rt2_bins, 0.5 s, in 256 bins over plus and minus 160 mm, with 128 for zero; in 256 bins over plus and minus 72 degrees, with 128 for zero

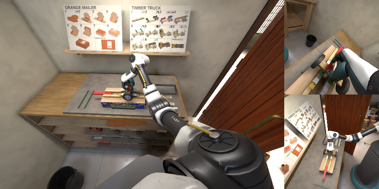R 571 -254 189, 0 0 -100, 38 92 0, 10, tips 15 29 124, 15 64 125, 7 45 62, -10 42 56, -22 42 51. Base. Head -33 46. Camera 61 -47 689, 59 -37 -72, -54 -84 0

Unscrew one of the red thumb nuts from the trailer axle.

0 128 128 128 127 129 36 215 128 122 129 128 134 129 128 128 128 128 128 128 128 128 128 128 128 128 128 128
